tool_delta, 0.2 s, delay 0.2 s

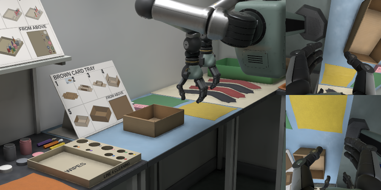R 287 473 2042, 0 100 1, 89 0 -46, 59, tips 0 -39 144, 23 38 146, 0 38 146, -23 37 146. L 206 495 1880, 0 100 -1, -88 1 47, 59, tips 0 39 145, 23 -37 146, 0 -38 147, -23 -37 146. Base. Camera 646, 0 25 97, 100 1 0

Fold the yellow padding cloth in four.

R502501500500500500501t500500500i500500500m500500500r500500500 L498499499500500500501t500500500i500500500m500500500r500500500 B569412442
